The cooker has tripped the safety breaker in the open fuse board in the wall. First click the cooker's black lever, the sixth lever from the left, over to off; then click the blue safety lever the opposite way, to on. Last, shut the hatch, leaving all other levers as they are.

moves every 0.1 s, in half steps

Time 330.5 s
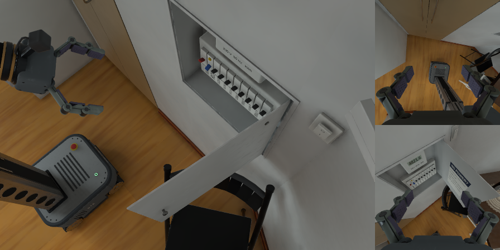C568 R451626323576564509505508400106e387634254 L305648467533594509577478440106e215626439

R499498498500500500460 L497498497
R509510506500498500460
R528526519499496498460
R551552535497490497460e548562532 L498500500
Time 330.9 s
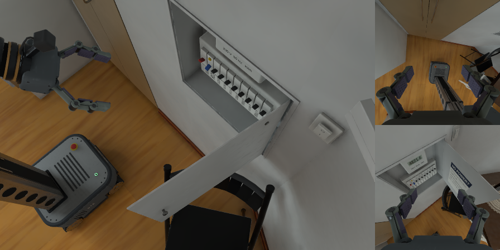C568 R453627325576564509506507400086e388635255 L305648467533594509577478440106e215626439

R571574548495488497460e554574540 L500500500
R582590554495486497460e541568534
R586600555497484497460e532560528
R582604552497484495460e526566529
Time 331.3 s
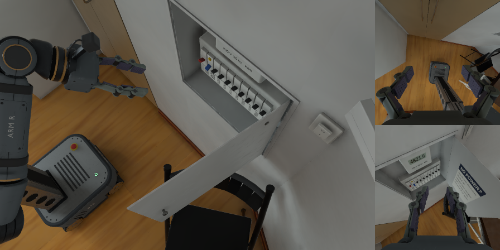C568 R466641333576563513514504401037e395645260 L306648468533594509577478440106e215626439

R579608549499484496460e529592536
R575612547499484494470e525604543
R574618544499484496500
R572622544501484494500
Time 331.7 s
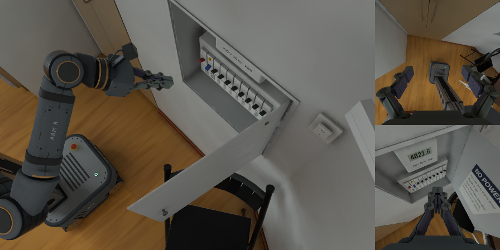C568 R478659340576562519522503403000e399659265 L305648467533594509577478440106e215626439

R568624541501486494500
R565624540502486492500
R563626539502486490500
R561626539503486488500
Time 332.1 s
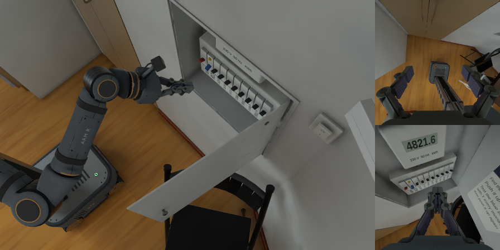C568 R489678346577559526529503404000e399675273 L305648467533594509577478440106e215626439

R558626540504488484500
R554622540504488482500
R549614538503490480500
R542598532503492480500
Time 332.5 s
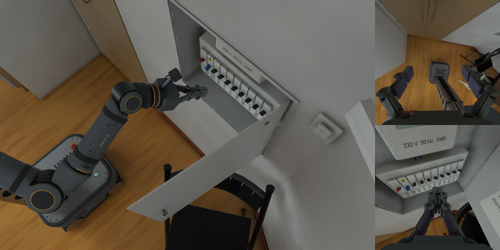C568 R498697353580552531535502407000e395690281 L305648468533594509577478440106e215626439

R532580528502494482500
R520556519501494486500
R509530512
R503512505
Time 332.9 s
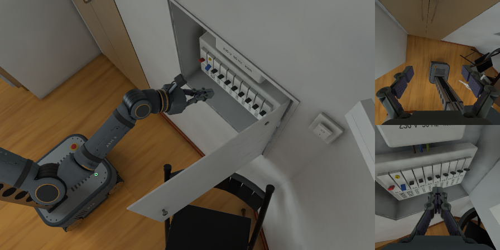C568 R502706356582546534538500408000e392697287 L305648468533594509577478440106e215626439

hold
hold
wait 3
R497494497
hold
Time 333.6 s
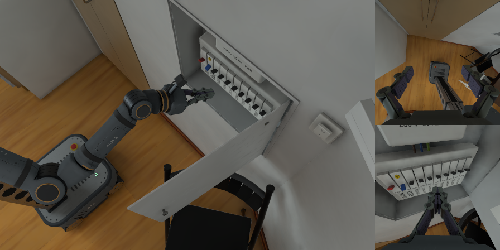C568 R502706356582546534538500408000e392697288 L305648468533594509577478440106e215626439

hold
R499496498
hold
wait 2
R518498502506502491500
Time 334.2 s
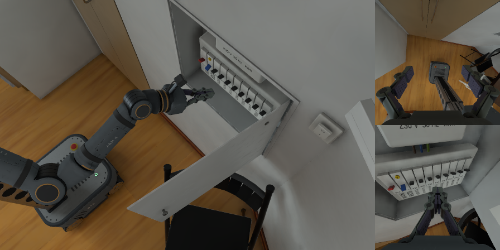C568 R502706356582546534538500408000e392697287 L305648468533594509577478440106e215626439

R537496509512502482500
R558496514521504474500
R566498518523504473500
R567498520521504474500
